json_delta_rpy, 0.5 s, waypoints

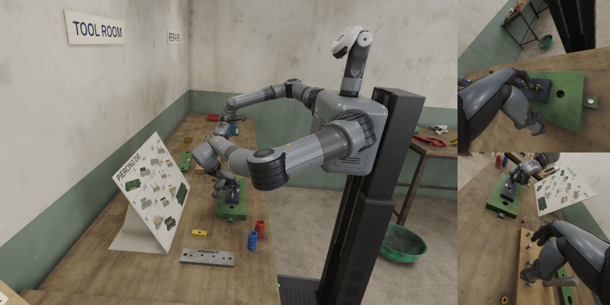R 519 -359 109, 0 0 -100, 36 93 0, 68, tips 17 5 123, 27 88 125, 6 89 125, -16 89 121. L 458 34 54, 3 2 -100, 68 73 3, 33, tips 17 -11 112, 27 -78 111, 6 -44 75, -13 -40 67. Base. Camera 385 976 633, 7 -92 -38, -99 -10 6

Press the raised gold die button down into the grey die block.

{"right": {"position": {"x": 1.1, "y": -0.4, "z": -1.4}, "rotation": {"roll": 0.2, "pitch": 0.4, "yaw": 0.2}, "grip": 0.71, "thumb": {"thumb_x": -0.1, "thumb_y": -0.4, "thumb_z": 0.8}, "index": {"index_x": 0.6, "index_y": 1.4, "index_z": 0.0}, "middle": {"middle_x": 0.0, "middle_y": 0.0, "middle_z": -0.1}, "ring": {"ring_x": 0.5, "ring_y": -0.2, "ring_z": 0.0}}, "left": {"position": {"x": 0.0, "y": 0.0, "z": -12.0}, "rotation": {"roll": 0.4, "pitch": -0.4, "yaw": 0.1}, "grip": 0.39, "thumb": {"thumb_x": -0.1, "thumb_y": 0.4, "thumb_z": 0.6}, "index": {"index_x": 1.0, "index_y": -8.3, "index_z": 4.5}, "middle": {"middle_x": 0.0, "middle_y": 0.0, "middle_z": 0.1}, "ring": {"ring_x": -0.2, "ring_y": -0.1, "ring_z": -0.5}}}
